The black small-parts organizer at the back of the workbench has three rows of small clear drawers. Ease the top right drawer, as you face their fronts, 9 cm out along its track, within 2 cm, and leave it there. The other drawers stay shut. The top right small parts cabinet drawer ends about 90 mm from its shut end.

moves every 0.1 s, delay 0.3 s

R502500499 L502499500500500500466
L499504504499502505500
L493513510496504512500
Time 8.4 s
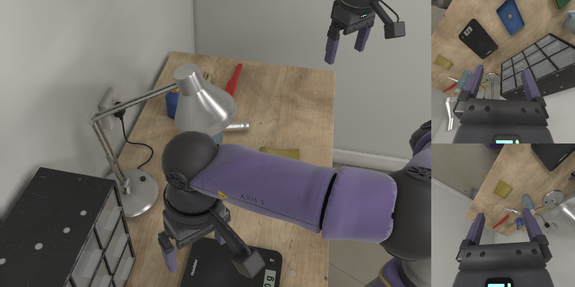C546 R559620422500600500416500446068e614584435 L491634324500600500416500446068e545582304

R503499500 L489518514494506515500
L488518515494507516500
L488517515495507517500
L489517515496507518500
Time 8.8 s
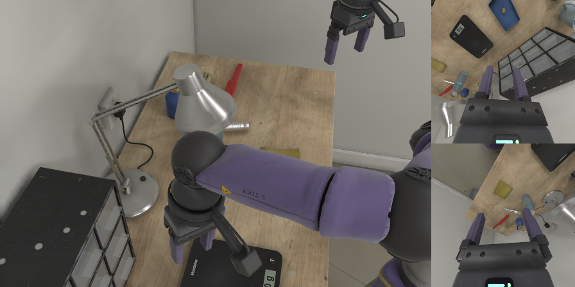C546 R559620422500600500416500446068e614584434 L488639328486599495414485451034e544582304

L490517515496507518500
L490516515496508517500
L490516515496508517500
L491516515496508517500
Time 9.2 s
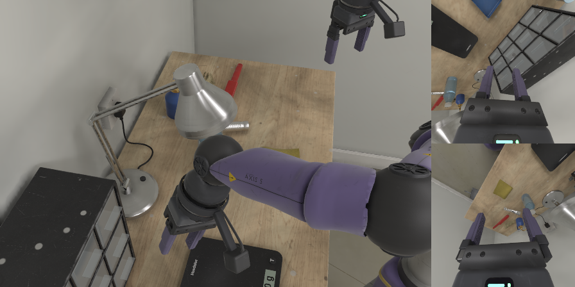C546 R559620422500600500416500446068e614584434 L483646334463593491416463461034e543583305

L492516515496508517500
L492515515496508517500
L492514515497508517500
L492514515497508518500
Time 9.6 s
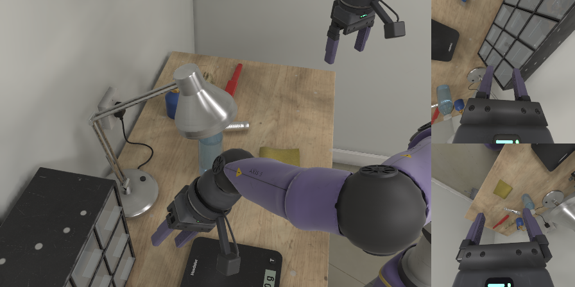C546 R559619422500600500416500446068e614584434 L477655341438578491425438475034e537588308

L492514515497508518500
L493514515498508518500
L493513514498508518500
L493512514498508517500
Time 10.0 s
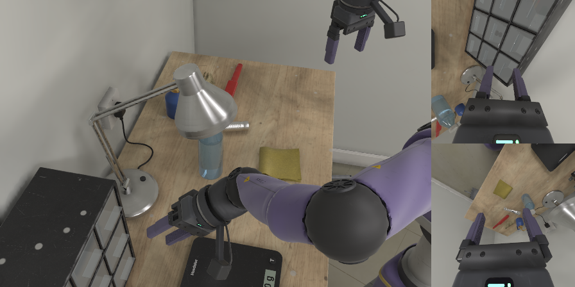C546 R559619422500600500416500446068e614584434 L472662348420559497441420487034e532597311

L493512514498508517500
L493512514498508518500
L492511513499508518500
L492510513499508518500
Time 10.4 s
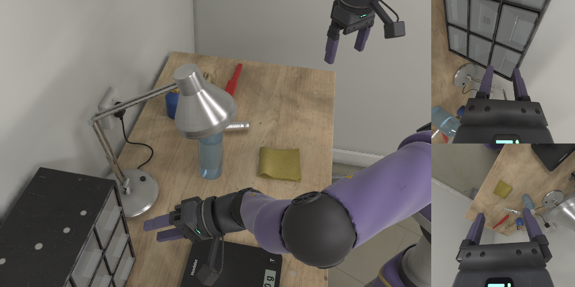C546 R559619422500600500416500446068e614584435 L468668355407537506463407495034e528609316

L490508512499507518500
L487505511500507518500
L491503508500505513500
L498500503500502506500
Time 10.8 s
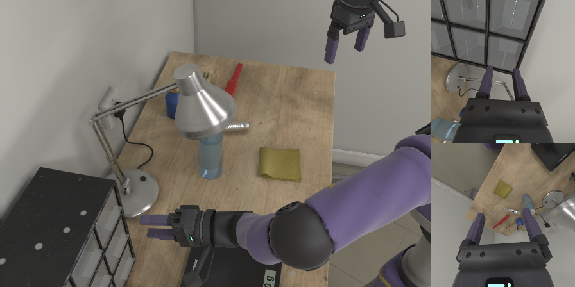C546 R559619422500600500416500446068e614584435 L463673361402511517488401500034e527622323

hold
hold
hold
hold
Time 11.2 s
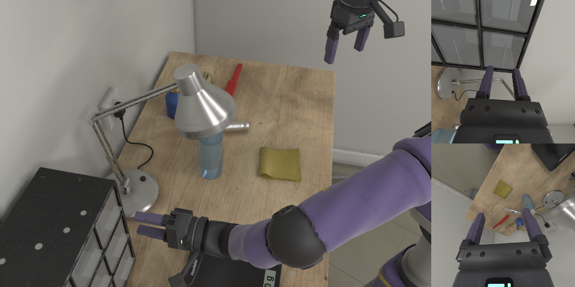C546 R559619422500600500416500446068e614584435 L461674363402500522500400500034e527628326

hold
L503498499
L503497499
hold
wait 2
